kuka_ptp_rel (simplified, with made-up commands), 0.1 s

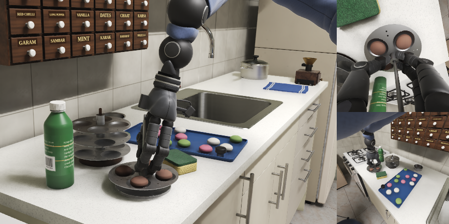R joints -51 129 50 134 -54 0 56, 616 -220 966, 22 19 -96, -39 91 9, 8, tips 0 -16 175, 15 15 177, -15 15 177. Torso joints 641. Camera 501 608 1307, 7 -96 -25, -100 -9 4

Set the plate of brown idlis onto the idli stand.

GRIP(14.0)
SET_thumb({thumb_x 0.0, thumb_y -1.5, thumb_z 0.2})
SET_index({index_x 0.0, index_y 1.5, index_z 0.2})
SET_middle({middle_x 0.0, middle_y 1.6, middle_z 0.2})
